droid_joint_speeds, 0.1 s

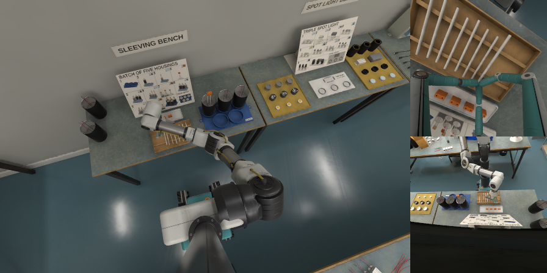R joints 47 -5 -64 69 37 -95 -32, 567 132 18, 3 0 -100, -5 100 0, 1, tips 0 -7 166, 5 4 167, -5 4 168. Torso joints 440. Base. Camera 36 -14 1159, 35 -9 -93, -24 -97 0

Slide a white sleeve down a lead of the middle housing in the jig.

[-0.08, 0.53, 0.09, 0.94, -0.22, -0.23, 0.07, 1.00, 0.000, 0.000, 0.000, 0.000, 0.000, 0.000, 0.000, 0.000, 0.000, 0.000, 0.000, 0.000, 0.00]
